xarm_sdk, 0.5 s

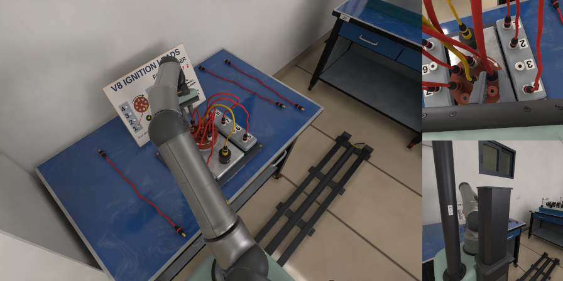R 522 -246 992, -56 9 -83, 16 99 0, 16. Base. Camera 25 131 1768, 41 -39 -82, -70 -72 0
arm.set_servo_cartesian([522.3, -246.2, 992.3, 179.9, -34.3, 170.7])
arm.set_gripper_position(124)
base.move(0.0, 0.0, 0.0)

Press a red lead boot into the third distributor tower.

arm.set_servo_cartesian([516.2, -243.4, 958.3, 179.8, -35.4, 170.1])
arm.set_gripper_position(0)
base.move(0.0, -0.2, 0.0)
